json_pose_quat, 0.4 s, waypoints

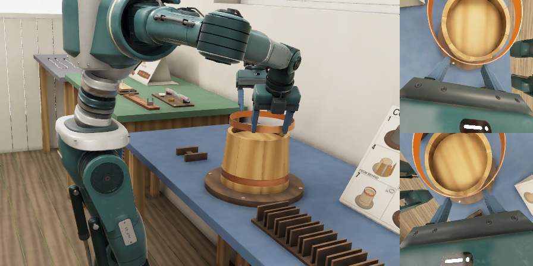R 357 -314 1006, 14 36 -92, 92 -38 -1, 73. L 432 -133 1006, -13 -35 -93, -93 37 -1, 73. Base. Camera -361 -1297 1330, 45 85 -28, 89 -45 4
{"right": {"position": [0.357, -0.314, 1.006], "rotation": [0.114, -0.816, -0.543, -0.161], "gripper": 0.073}, "left": {"position": [0.432, -0.133, 1.006], "rotation": [0.156, 0.549, -0.814, 0.108], "gripper": 0.073}, "base": [0.000, 0.000, 0.000]}

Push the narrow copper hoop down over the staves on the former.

{"right": {"position": [0.351, -0.297, 0.980], "rotation": [0.129, -0.808, -0.547, -0.180], "gripper": 0.070}, "left": {"position": [0.414, -0.150, 0.980], "rotation": [0.177, 0.552, -0.805, 0.127], "gripper": 0.070}}
